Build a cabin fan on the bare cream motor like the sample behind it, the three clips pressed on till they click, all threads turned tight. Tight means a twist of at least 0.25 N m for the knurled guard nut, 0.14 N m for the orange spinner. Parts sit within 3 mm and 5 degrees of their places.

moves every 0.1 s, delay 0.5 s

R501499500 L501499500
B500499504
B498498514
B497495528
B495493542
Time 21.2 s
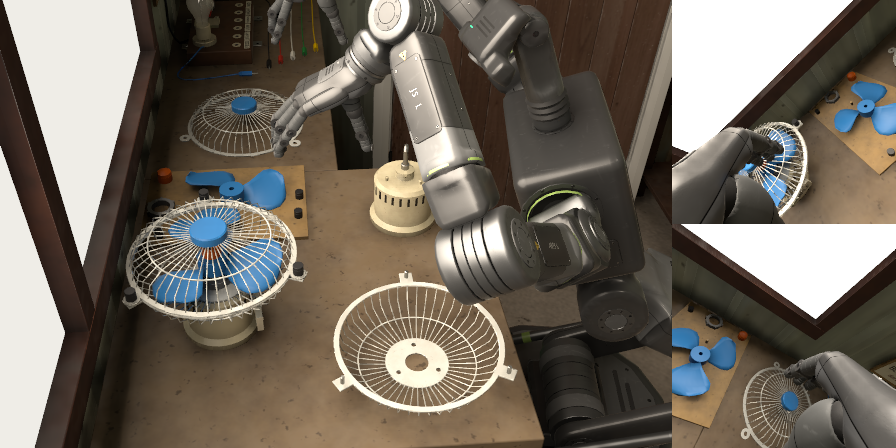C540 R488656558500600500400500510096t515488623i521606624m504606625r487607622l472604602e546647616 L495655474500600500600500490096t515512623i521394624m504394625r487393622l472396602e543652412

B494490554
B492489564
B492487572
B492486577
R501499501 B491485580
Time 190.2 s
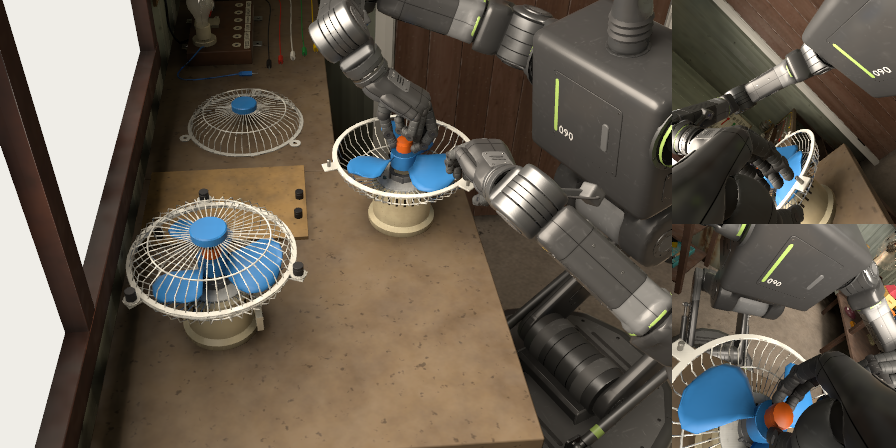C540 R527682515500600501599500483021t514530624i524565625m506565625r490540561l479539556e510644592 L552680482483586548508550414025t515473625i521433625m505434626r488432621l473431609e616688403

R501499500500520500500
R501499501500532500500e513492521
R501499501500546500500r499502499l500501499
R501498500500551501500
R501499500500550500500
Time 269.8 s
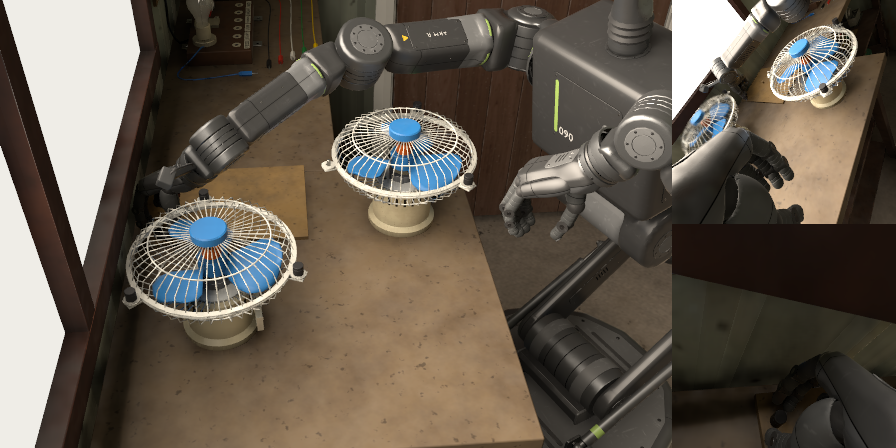C540 R423716500485598486415494552023t515527624i524566625m507566625r490540566l479540559e510659548 L567669445500600500582500442025t515473625i521433625m505434626r488432621l473431609e641663396

Rt500500499i500495500m500500499
Ri500495500
Rt500507498i499498499m499496498
Rt501513497i499497498m499493498r500500497l500500498
Rt501513497
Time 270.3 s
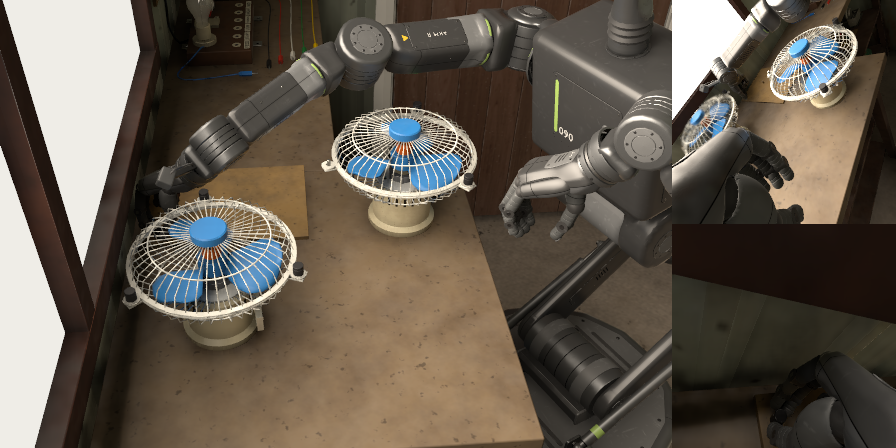C540 R423716500485598486415494552010t515534625i524559625m507559626r490540566l479540559e510659548 L567669445500600500582500442025t515473625i521433625m505434626r488432621l473431609e641663396

Rr500500497l501500497
R501497502i499496499r500500497
R501492502r500500497l501501498
R506485502500495500500i499495498m500493497r500500497l500500498
R516480502500487500500t501511497r500500497l500500498
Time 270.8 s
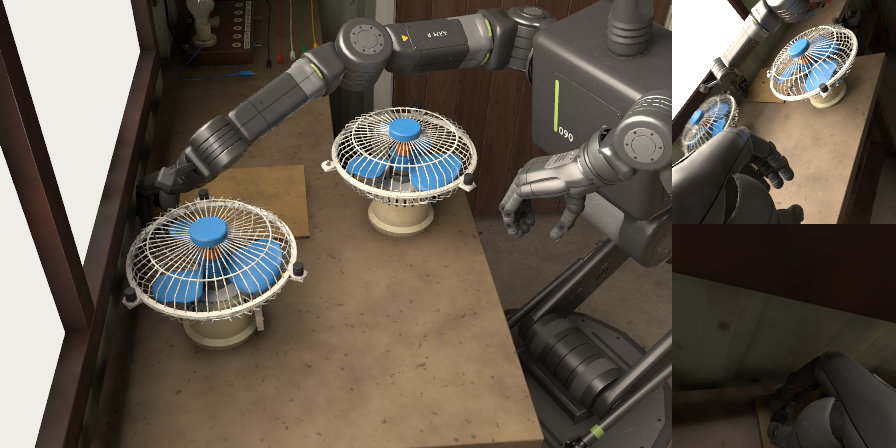C540 R423716500485598486415494552007t515535624i524556625m506558625r490540565l479540559e510659548 L567669445500600500582500442025t515473625i521433625m505434626r488432621l473431609e641663396

R526476504500479500500l500500498
R535471506500473499500t501513496i498495498m500492497r500501497l500501498
R540467505500468499500t501514495i498494498m500491496l500501498
R543464505501465499500l500501498
R543465505501465499500r499501499
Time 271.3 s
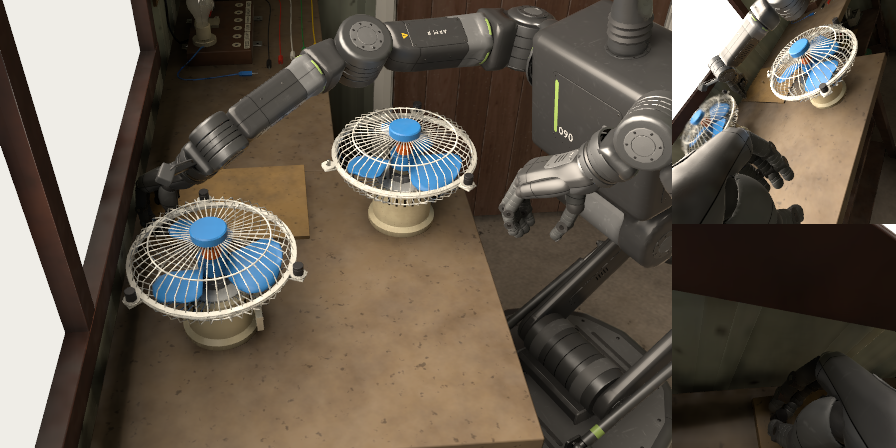C540 R423714500485598486414494550006t515536624i524556625m506558626r490540560l479540555e510657550 L567669445500600500582500442025t515473625i521433625m505434626r488432621l473431609e641663396

R543465504501465499500l500501499
R543466504501465499500
R543466504501464499500r500502499e509495534
R543466504501465500500
R545466503501464500500
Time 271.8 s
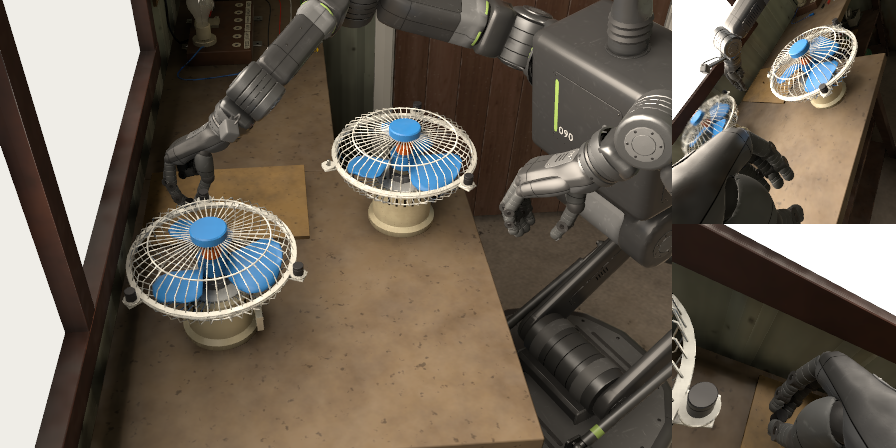C540 R440700502493598482400494506006t515536624i524556625m507558626r490541557l478541552e508642578 L567669445500600500582500442025t515473625i521433625m505434626r488432621l473431609e641663396

R545467503501465500500
R546469504501465500500
R546471504501465500500
R547475503501465500500e501501504
R545482503501468500500e501499502
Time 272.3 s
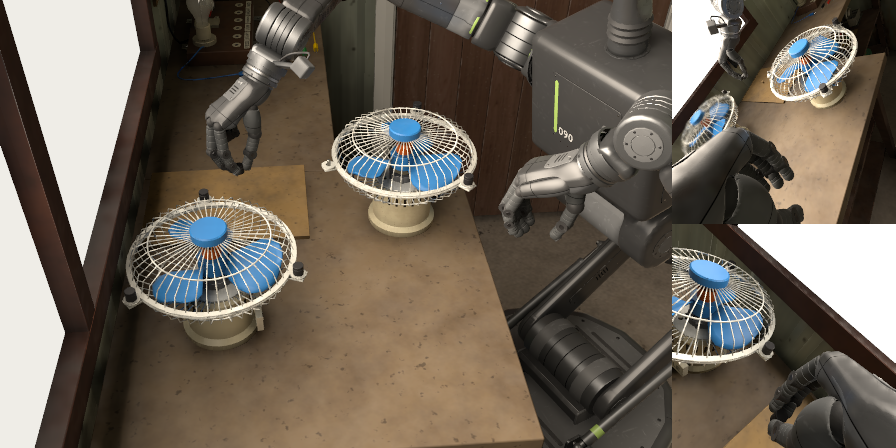C540 R462683504504599484415495448006t515536624i524556625m507558626r490543556l478542551e513639597 L567669445500600500582500442025t515473625i521433625m505434626r488432621l473431609e640663396

R537493503500473500500
R526506502500478499500
R512520501501480499500
R502525500501482500500
R498522500500488500500
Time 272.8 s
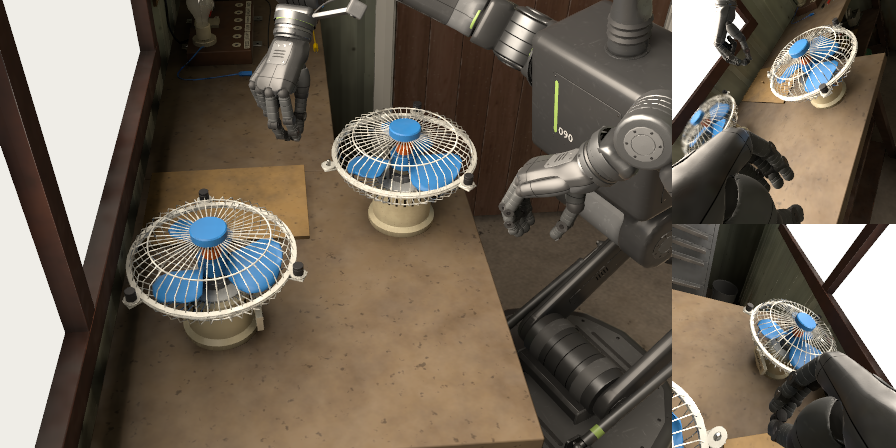C540 R485669505511599490459496409006t515536624i524556625m507558626r490543556l478542551e515640604 L567669445500600500582500442025t515473625i521433625m505434626r488432621l473431609e640663396

R500514500
R501505501500499500500
hold
hold
hold
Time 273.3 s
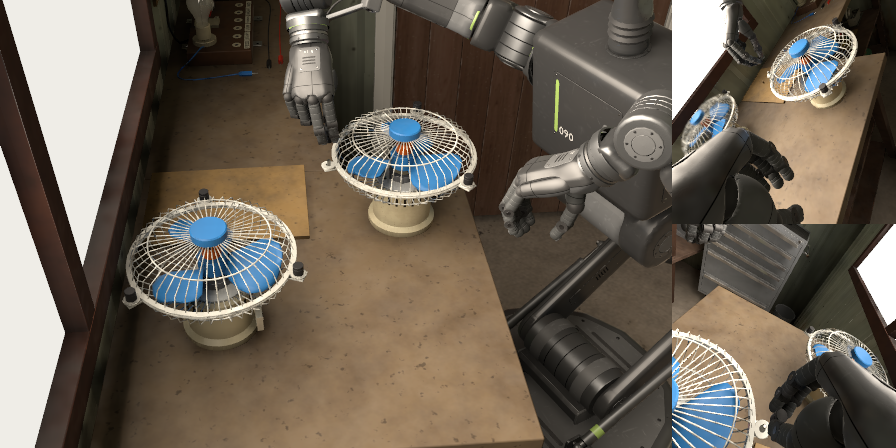C540 R496673506513599496497497400006t515536624i524556625m507558626r490543556l478542551e513644603 L567669445500600500582500442025t515473625i521433625m505434626r488432621l473431609e641663396

hold
hold
R501501500499500501500
R502503500498500502500
R502505501498500503500
R502505501498500503500
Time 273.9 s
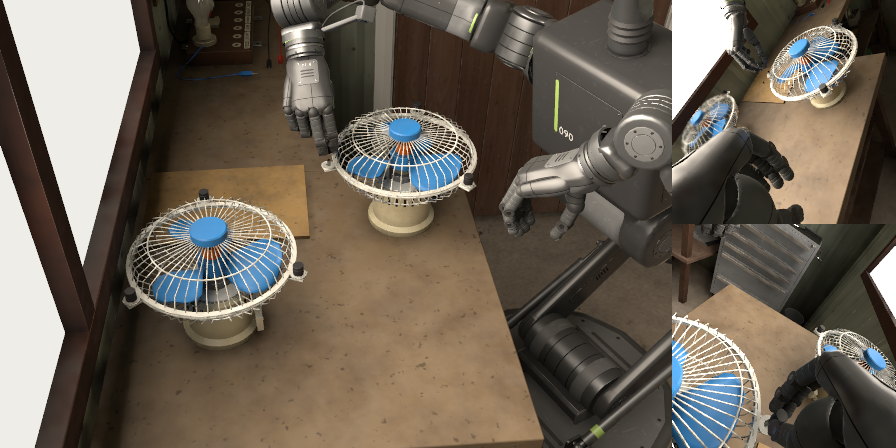C540 R496677506513599497501497400006t515536624i524556625m507558626r490543556l478542551e512647603 L567669445500600500582500442025t515473625i521433625m505434626r488432621l473431609e641663396

R502505501498500503500
R502504501
R501503501
R501502500
R501502500
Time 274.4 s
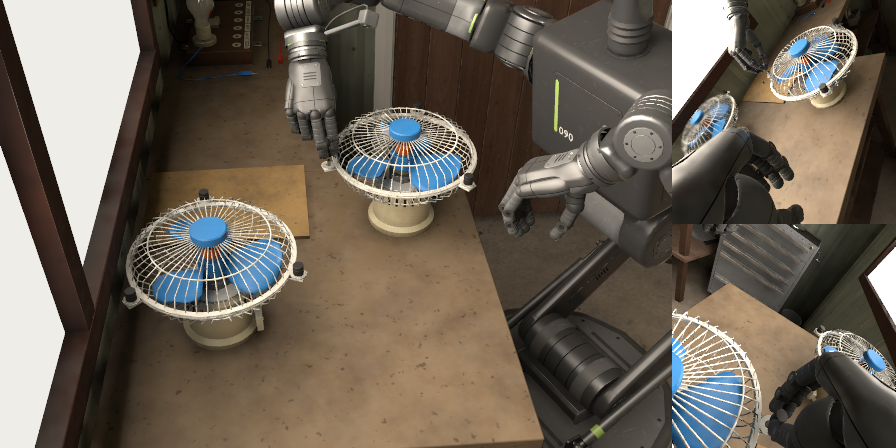C540 R496678506510599495502495400006t515536624i524556625m507558626r490543556l478542551e512647604 L567669445500600500582500442025t515473625i521433625m505434626r488432621l473431609e641663396

R501502501t500513496
R501503501
R500503501
R500503501
hold
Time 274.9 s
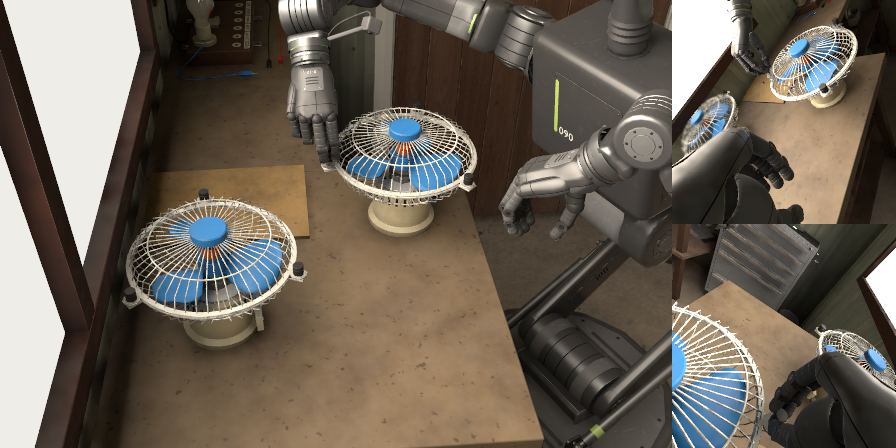C540 R496680506508599493502493400006t515536624i524556625m507558626r490543556l478542551e512649606 L567669445500600500582500442025t515473625i521433625m505434626r488432621l473431609e641663396

R501501501e501496501
Re501496500
hold
hold
Rt500508498i499497499m499495498 Lt500503499i500498500m499497499r500498500l500498500
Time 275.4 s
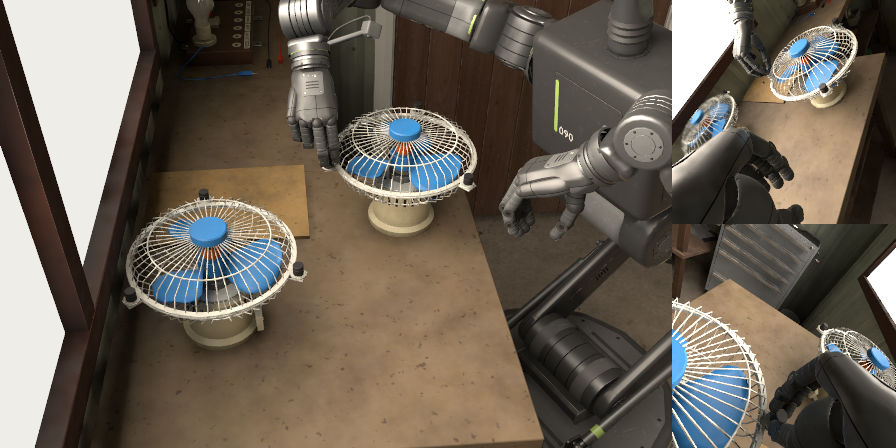C540 R496682506509599494502493400006t515536624i524556625m507558626r490543556l478542551e512649606 L567669445500600500582500442025t515473625i521433625m505434626r488432621l473431609e641663396

Rt500501500i500499500m500499500
Rt500499500i500501500m500501500 Lt500502500l500498500
Rt500499500i500502500m501502500 Lm500499500
Rt500498500i500503500m500502500
Rt500498500i500503500m500503500
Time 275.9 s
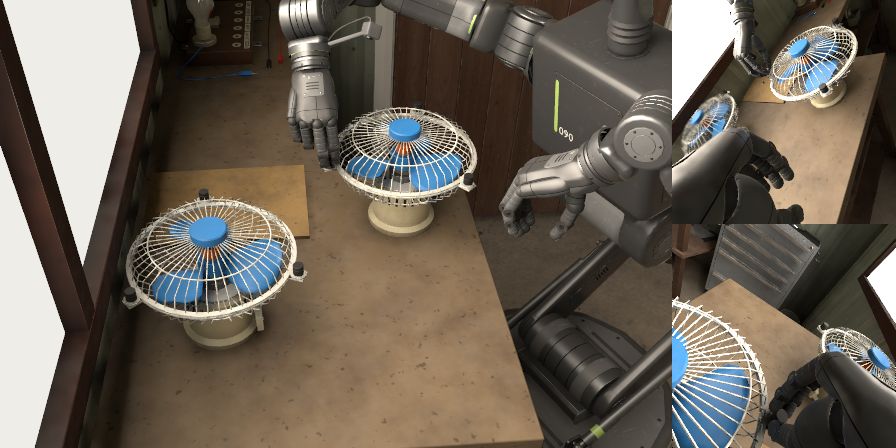C540 R496683506508599493502493400006t515536624i524556625m507558626r490543556l478542551e513648606 L567669445500600500582500442025t515473625i521433625m504434626r488432621l473431609e640663396

Rt500493500i500509500m500508500r500499502l500499501
Rt500491499i500510500m500509499r500498506l501498505
Rr500499504l500499503
Ri500504500r500497504l501498505
Rr500498504l501499504
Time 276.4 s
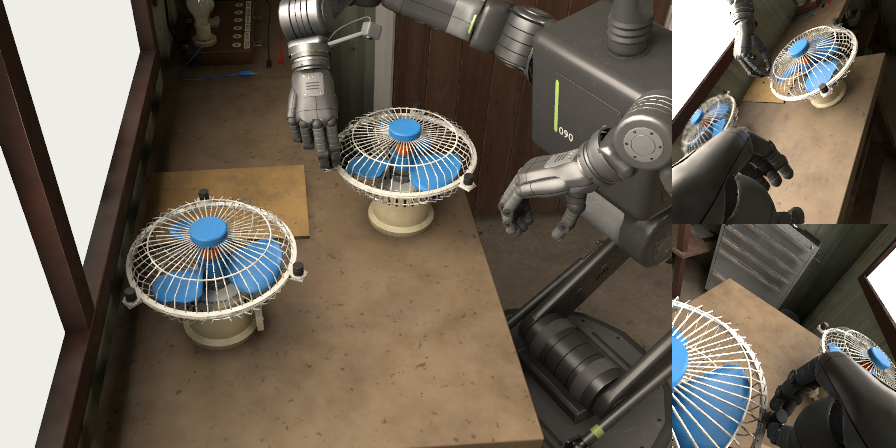C540 R496683506509599494502493400011t515533625i524558625m507561626r490543556l478542551e513649606 L567669445500600500582500442030t515476625i521431625m504431625r488430621l473428609e640663396

Rl501499504
R501496501 L499499506
R501490501r500500502 L495498519500499500500
R500483502501500501500l500500501 L490496534
R499476504502501503500r500501501 L486493547500498501500e462486504
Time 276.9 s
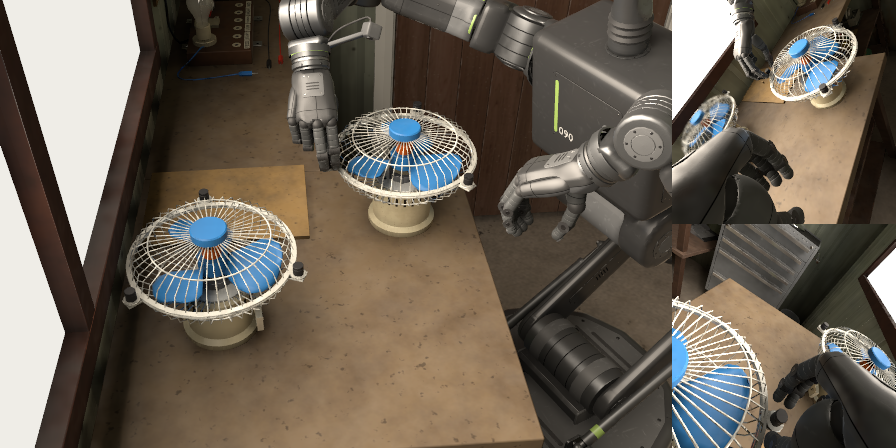C540 R496683506509599494502493400030t514524624i524569625m507570625r490540561l478539556e513649606 L567669445500600500582500442030t515475625i521431625m504431625r488430621l473428609e640663396

R497477508503502504500r500501501 L484492554500497501500e454481508
R496483513503503505500 L483493558e450478512
R495496514503502504500 L483497556500498500500e448480517
R496506510503501504500 L484501554500498500500
R499511504502501502500 L487509544501498500500
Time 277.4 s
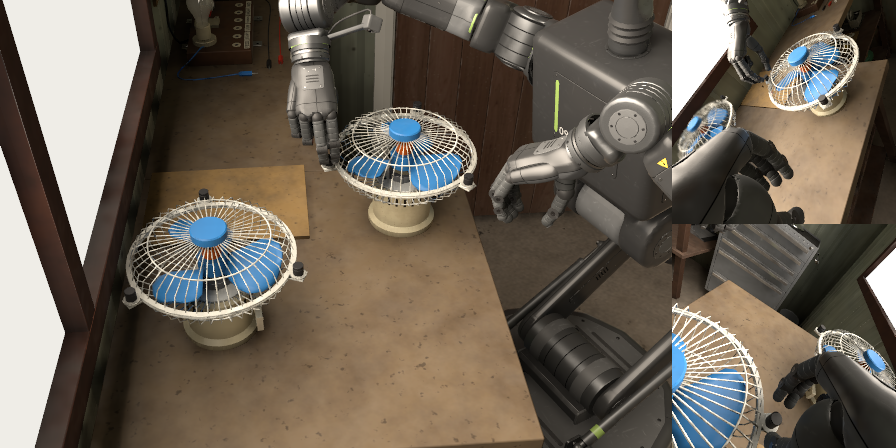C540 R496679506508600494502494400031t514524624i524569625m507570625r490539565l479539559e513647606 L565668454500600500582500443030t515475625i521431625m504431625r488430621l473428609e635662396

L492517530501498501500
L496521515
L500518505
L501512501
R501499500 L502505499500500500500
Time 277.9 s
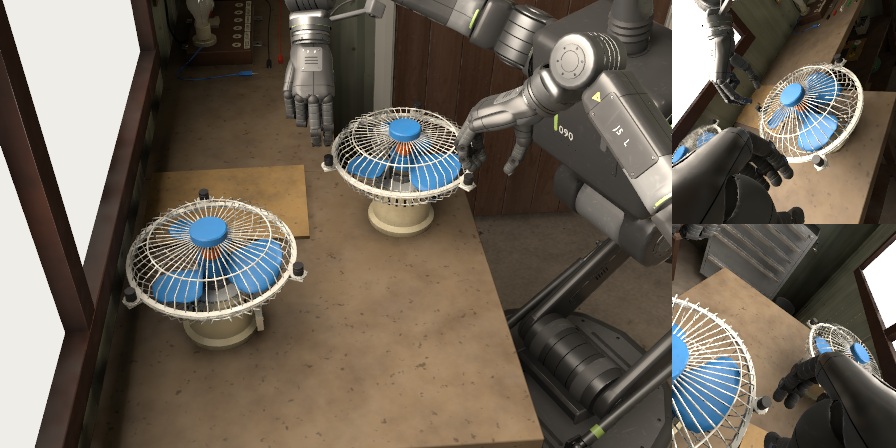C540 R493675511501600499499499400031t514524624i524569625m507570625r490540566l479539560e515644607 L556667481500600499585499447030t515475625i521431625m504431625r488430621l473428609e610652403

L501501499
hold
L501499500
hold
hold
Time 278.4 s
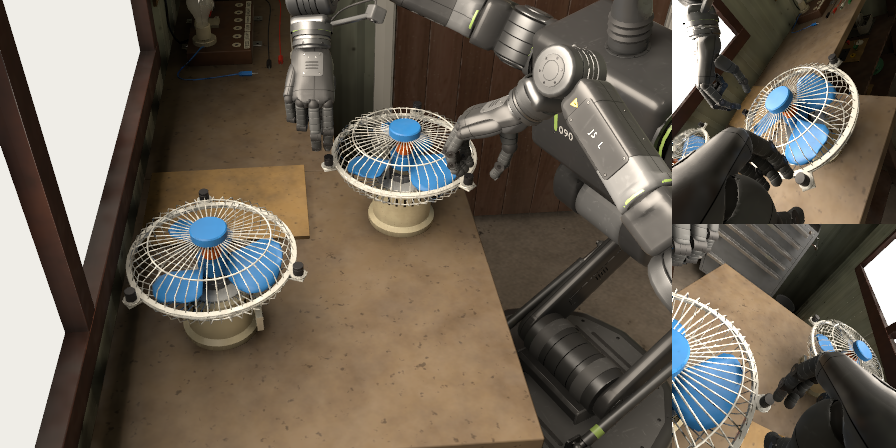C540 R494676511500600500498500400031t514524624i524569625m507570625r490540566l479539560e515645608 L554675487500600500585500448030t515475625i521431625m504431625r488430621l473428609e604654406

hold
R502498499
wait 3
R501503500 L501503500
R501507500501500501500 L501506500
R501507500 L502508499
L502506499
